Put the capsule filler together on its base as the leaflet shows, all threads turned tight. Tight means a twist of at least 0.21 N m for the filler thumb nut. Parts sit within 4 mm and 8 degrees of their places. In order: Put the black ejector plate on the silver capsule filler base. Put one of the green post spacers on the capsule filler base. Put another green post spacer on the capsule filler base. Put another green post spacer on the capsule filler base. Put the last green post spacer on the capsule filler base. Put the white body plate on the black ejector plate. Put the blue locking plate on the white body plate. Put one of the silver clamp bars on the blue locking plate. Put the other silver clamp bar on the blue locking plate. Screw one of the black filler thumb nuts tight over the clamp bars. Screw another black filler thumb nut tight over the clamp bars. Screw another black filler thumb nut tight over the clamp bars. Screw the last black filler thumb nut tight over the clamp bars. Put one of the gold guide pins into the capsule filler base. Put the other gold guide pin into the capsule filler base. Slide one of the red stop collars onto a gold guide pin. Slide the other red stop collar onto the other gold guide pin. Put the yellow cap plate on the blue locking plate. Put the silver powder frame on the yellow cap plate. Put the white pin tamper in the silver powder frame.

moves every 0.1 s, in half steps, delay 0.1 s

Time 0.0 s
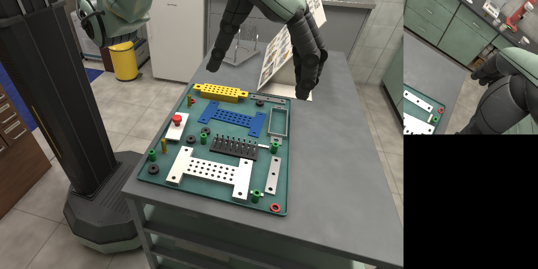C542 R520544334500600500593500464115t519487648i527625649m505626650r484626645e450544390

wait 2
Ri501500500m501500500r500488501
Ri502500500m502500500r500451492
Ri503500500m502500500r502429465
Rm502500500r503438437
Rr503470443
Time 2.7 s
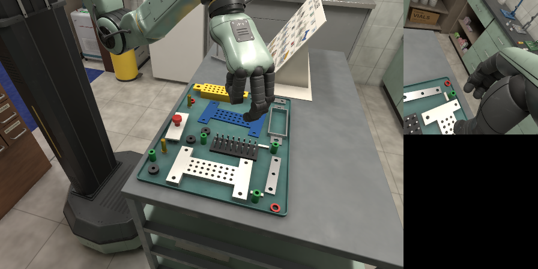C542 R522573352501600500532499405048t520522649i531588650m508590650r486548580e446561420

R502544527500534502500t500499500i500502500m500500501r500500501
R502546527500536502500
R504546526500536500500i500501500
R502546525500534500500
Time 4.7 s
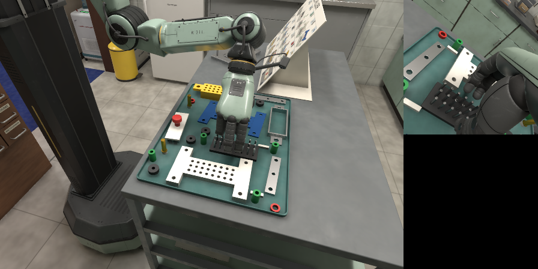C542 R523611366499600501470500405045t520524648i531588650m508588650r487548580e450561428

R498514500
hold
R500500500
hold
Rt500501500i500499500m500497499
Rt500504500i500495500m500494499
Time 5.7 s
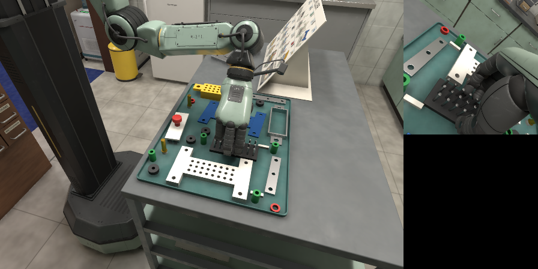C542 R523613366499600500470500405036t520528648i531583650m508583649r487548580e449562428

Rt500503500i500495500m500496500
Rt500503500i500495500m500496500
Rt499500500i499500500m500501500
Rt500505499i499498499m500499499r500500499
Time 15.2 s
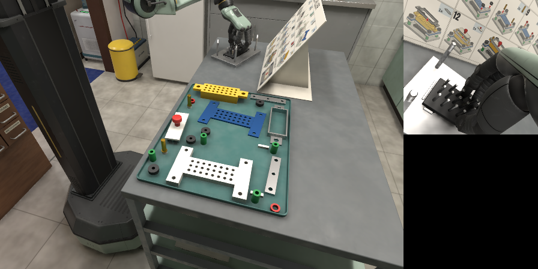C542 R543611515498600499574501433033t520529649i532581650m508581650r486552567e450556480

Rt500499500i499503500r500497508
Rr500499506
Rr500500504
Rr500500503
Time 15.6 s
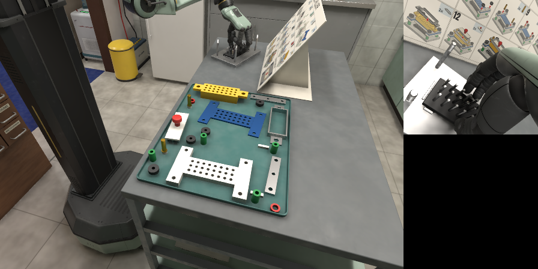C542 R543611515498600499574501433043t520524649i531587650m508587650r487548576e450556480

R500498500
hold
R500498500
R500490500
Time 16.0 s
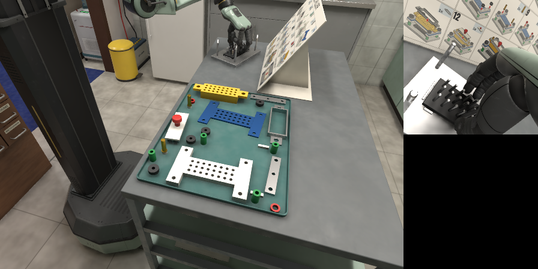C542 R543611515498600499574501433043t520525649i531587650m508587650r487548579e450556480

R500476500
R499460496
R497444489
R491434469
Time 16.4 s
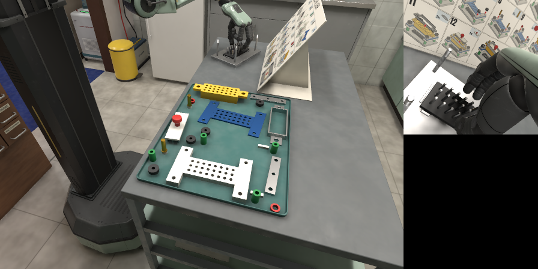C542 R543606514498600499574501433043t520525649i531587650m508587650r487548579e450556480

R484432447
R479444427500502500500
R476458414500504500500
R472474405
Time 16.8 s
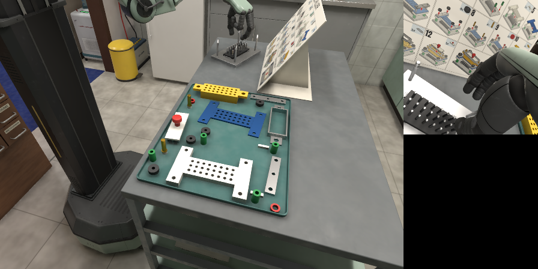C542 R540591504499600500574501433043t520525649i531587650m508587650r487548579e448559475

R471488398498504501500
R470494396
R470496396498504500500
R470496396500504500500
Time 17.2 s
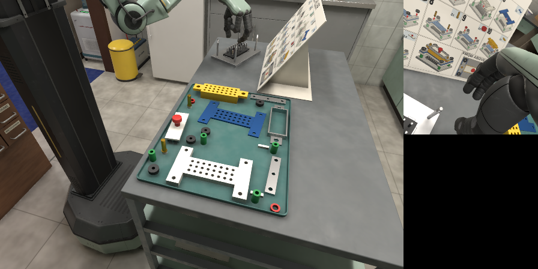C542 R534587483499600500572501431043t520525649i531587650m508587650r487548579e440565464

R470498396500504500500
R470498396498504500500
R470500396498504501500
R472502396498504501500
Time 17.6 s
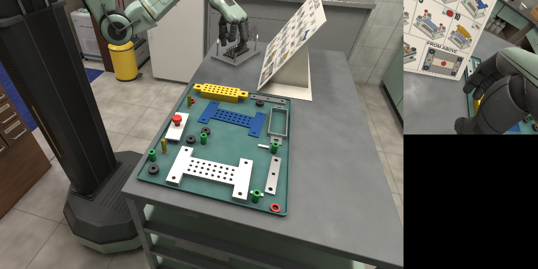C542 R527587460499600500571501429043t520525649i531587650m508587650r487548579e431569454

R471504398498504500500
R469506398498504500500
R469508398498504500500
R471508398
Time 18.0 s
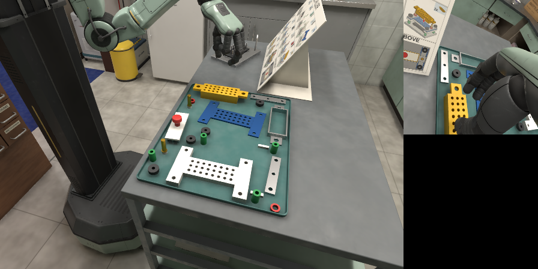C542 R520587437499600500569501427043t520525649i531587650m508587650r487548579e422572448

R471510398498504500500
R471512398498504500500
R471512398498504500500
R470512396499504498500
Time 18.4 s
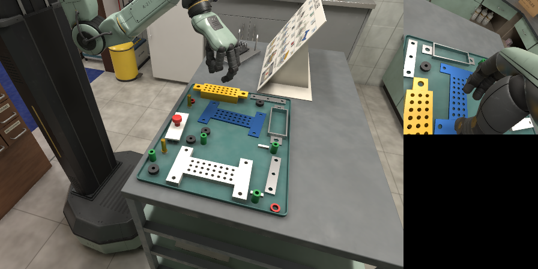C542 R514590414499600500567501426043t520525649i531587650m508587650r487548579e416572444

R469516398499504498500
R471516400498504500500
R473516401498504500500
R477518410498504500500
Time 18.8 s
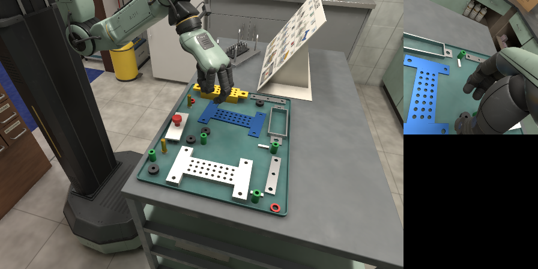C542 R507593392500600501565501424043t520525649i531587650m508587650r487548579e413573442

R479518425
R484520447
R492522467498502500500
R496516485
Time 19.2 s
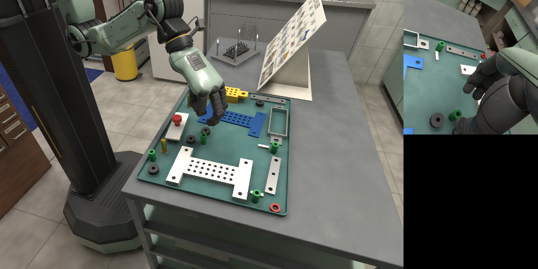C542 R503597375500600501564501423043t520525649i531587650m508587650r487548579e414572440

R499508496
hold
hold
R500502500t500501500i500499500
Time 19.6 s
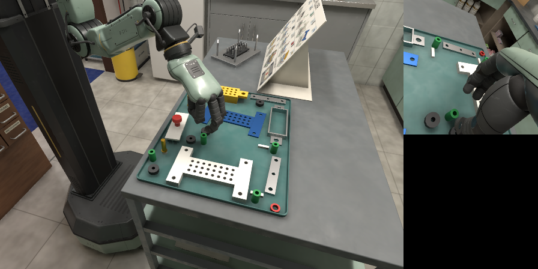C542 R502599373500600500563500423043t520525649i531587650m508587650r487548579e414572440

R500518500t500504500i500495500m500496500
R502538500t500505500i500494500m500495500
R502552500t500505500i500495500m500495500
R500554500498502501500m500499500
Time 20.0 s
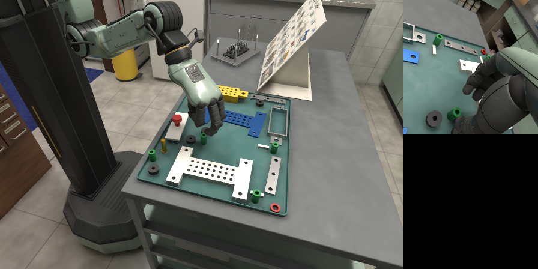C542 R502603373500600500563500423036t520528649i531583650m508584650r487548579e413573441

R500544500t500511497i499494498m500495498r500500498
R500530502t499502500i500499500m500498500r500500501
R500516502t500504499i500497499m500497499r500500499
Rt500496501i500503501m500501501r500500501
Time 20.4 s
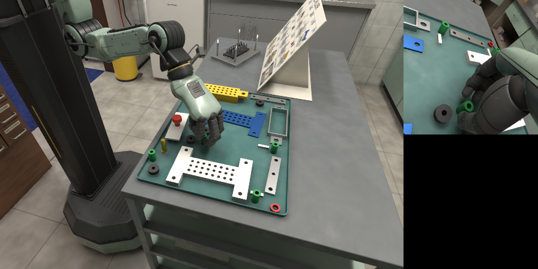C542 R502613373499600499563500422023t520536647i530578649m508579649r487548578e411573442

hold
Rt500497501r500500501
Rt500500501i500498500m500499501
Rt500504500i500495500m500496500
Rt500506500i500494500m500495500
Ri500495500m500494500
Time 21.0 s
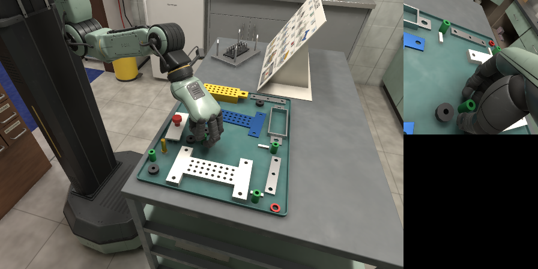C542 R502613373500600499563500422026t520533649i530578650m508579650r487548580e411573442

Rt500504500i500494500m500495500
Rt500504500i500494500m500495500
Rt500504500i500494500m500495500
Rt500504500i500494500m500495500
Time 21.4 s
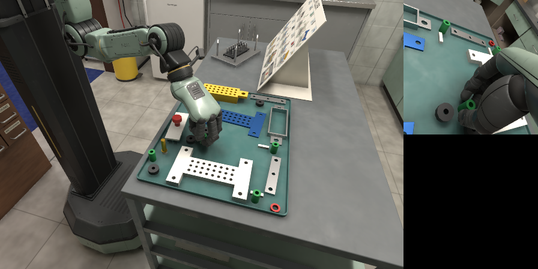C542 R502613373500600499563500422013t520539649i530571650m508572650r487548580e411573442

Rt500499500i500494500m500498500
Rt500504499i500498499m500499499
Rt500508497i499498498m500498498r500500497
Rt501511497m500497498r500500496
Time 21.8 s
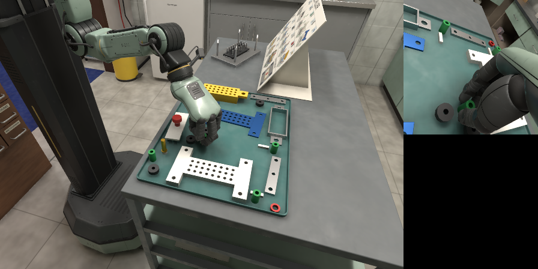C542 R502613373500600499563500422010t520539649i531566651m508569650r487548580e411573442

R500498500t501508498m500497499
R502486500i499496499m500496499r500500496
R503472505
R507460520500498500500r500500497
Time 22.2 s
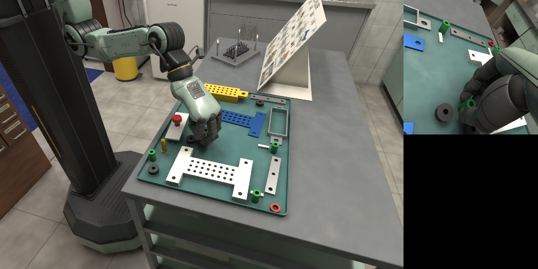C542 R502612373500600499563500422008t520542648i531568650m508570650r487548575e411573442

R515456539500496500500r500501497
R526460562500496500500t501508498i500495498m499496498r500501497
R536468583502494500500t501509497m499495497r500501497
R541474596502494500500t501510497i499495498r500501497
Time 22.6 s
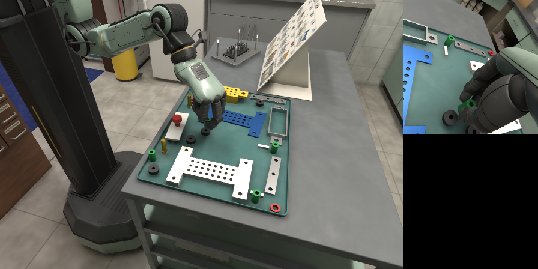C542 R506603381500600499564499423008t520542648i531568650m508570650r487549571e412573443

R542476599502494500500m500495498
R542478601502492500500r500501498
R543478601502492500500r500502499
R543478601502492500500
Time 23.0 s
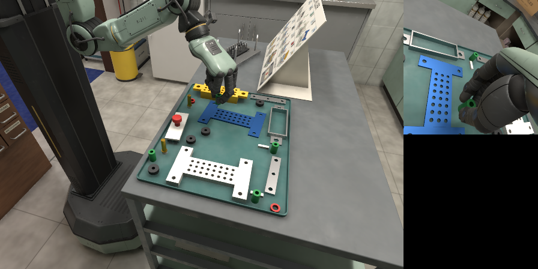C542 R515598403500600499568499427007t520542648i531567650m508569650r487550568e414573444

R543480601502492500500
R543480601502492500500
R543482601502492500500
R543484601502494500500
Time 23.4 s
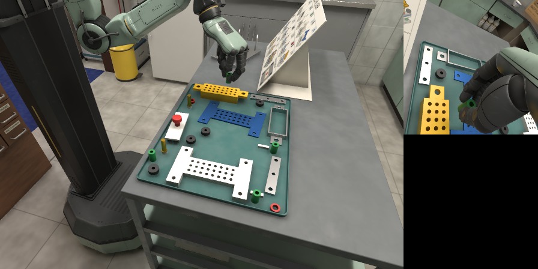C542 R524593425500600499572499431007t520542648i531567650m508569650r487552568e421572446

R543484603502494500500
R543486603500492500500
R543488601500492500500
R543490601502492500500
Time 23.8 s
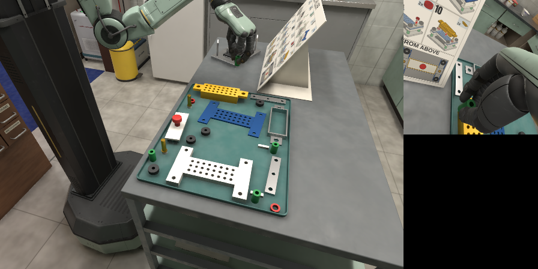C542 R534590448500600498575499434007t520542648i531567650m508569650r487552568e432569451

R543490603502492500500
R543492603502492499500
R543494603502492499500
R543494601502494500500
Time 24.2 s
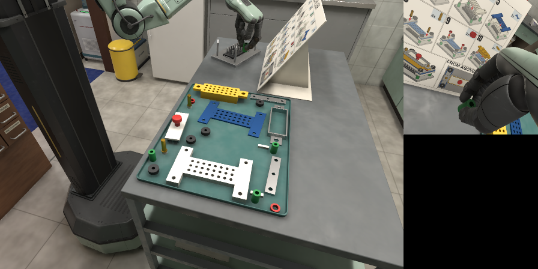C542 R543588471500600499579499439007t520542648i531567650m508569650r487552568e443565460

R543494601500494500500
R543496603500492498500
R543498603502492499500
R543498601502492499500
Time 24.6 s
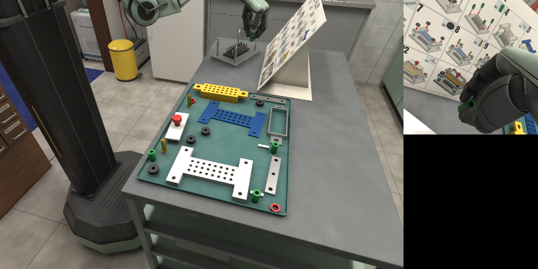C542 R553587493499600498582499443007t520542648i531567650m508569650r487552568e453558471

R542500597502492499500
R537502585500494498500
R530504571500496498500
R521512548502496499500
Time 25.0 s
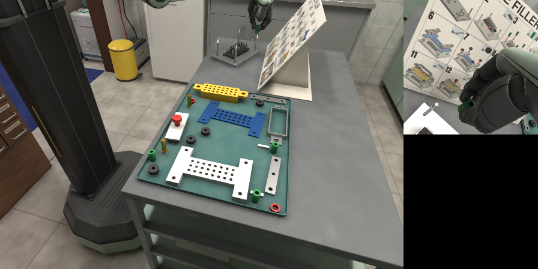C542 R562587515499600498585500447007t520542648i531567650m508569650r487552568e463547483

R512518528
R506514510
hold
hold
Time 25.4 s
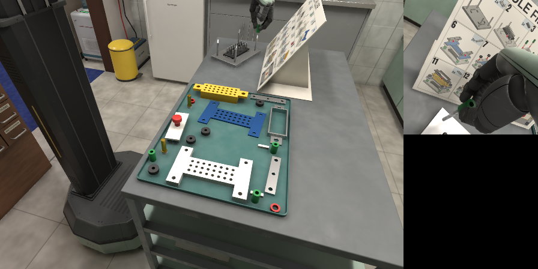C542 R565590522499600499586500448007t520542648i531567650m508569650r487552568e466542487

hold
R498504500498500500500
R498506501496500499500
R498508501
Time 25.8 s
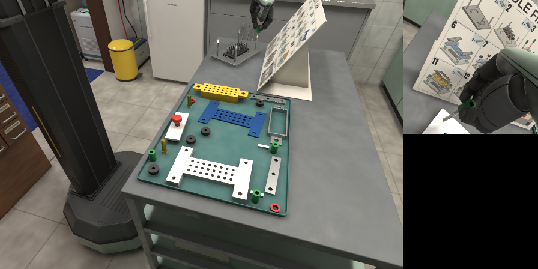C542 R565591522500600498586499448007t520542648i531567650m508569650r487552568e466542487

R498508500
R498510500
R500508500
R500508500
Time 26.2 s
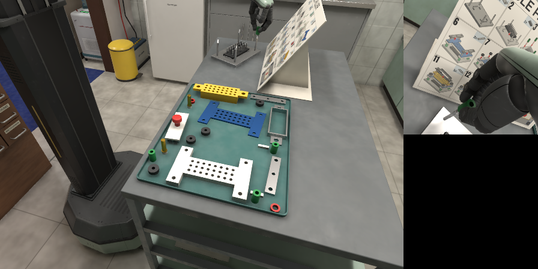C542 R565592522500600497586498448007t520542648i531567650m508569650r487552568e465543487

R500508500
hold
hold
hold
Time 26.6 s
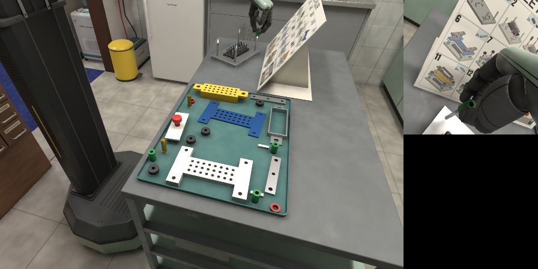C542 R565594522500600497586498448007t520542648i531567650m508569650r487552568e465543487

R500514500
R500530500
R500544500
R500552500
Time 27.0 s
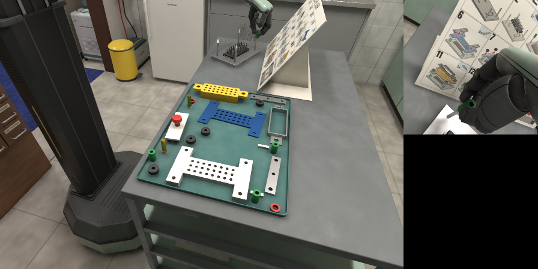C542 R565597522500600497586498448007t520542648i531567650m508569650r487552568e465543487

R499552498
R499544498
R500532500
R500520500
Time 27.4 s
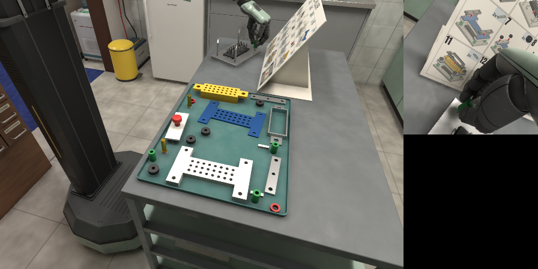C542 R565608522500600497586498448007t520542648i531567650m508569650r487552568e466542487

R500510500
hold
hold
Rt500505499i500497499m500498499
